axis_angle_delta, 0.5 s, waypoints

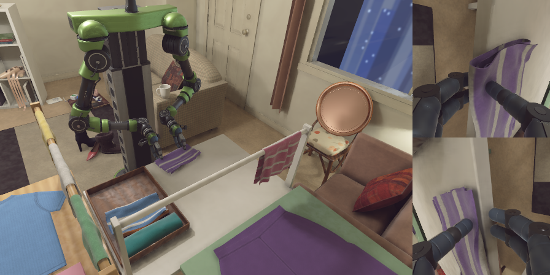R 346 -58 9, 73 0 -69, -69 4 -73, 20, tips 0 -19 145, 12 18 147, -12 18 147. L 344 101 6, 70 0 -71, 71 2 70, 7, tips 0 14 145, 12 -11 147, -12 -10 147. Base. Camera 1386 -563 1004, -63 50 -59, 60 80 5

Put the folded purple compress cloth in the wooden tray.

right position: 0.4 0.0 0.2; rotation: -0.09 1.00 0.02 3.4; gripper: 3.3; thumb: 0.0 -0.6 0.0; index: 0.0 0.7 0.0; middle: 0.0 0.7 0.0
left position: 0.0 0.0 0.0; rotation: -0.81 0.16 0.56 0.1; gripper: 0.7; thumb: 0.0 0.0 0.0; index: 0.0 0.0 0.0; middle: 0.0 0.0 0.0
base: 0.0 0.0 0.0
